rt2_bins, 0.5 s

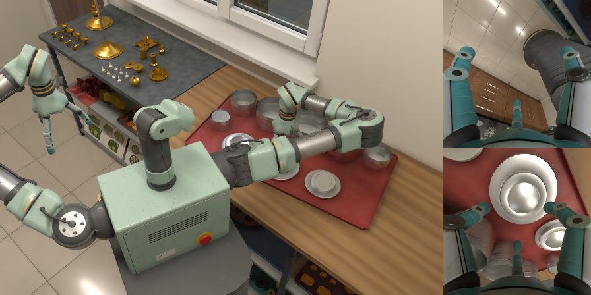R 236 -514 888, 0 0 -100, 65 76 0, 100, tips 0 -58 146, 50 29 147, -50 29 147. L 412 186 1117, 0 0 -100, 0 -100 0, 142, tips 0 82 147, 71 -41 147, -71 -41 147. Base. Camera -542 122 1919, 61 -30 -73, -44 -90 0

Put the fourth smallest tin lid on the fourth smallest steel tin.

0 42 92 125 128 128 128 75 128 128 128 128 128 128 128 128 128 128 128 128 128 128 128 0 128 128 128 128 128 128 128 128 128 128 128 128
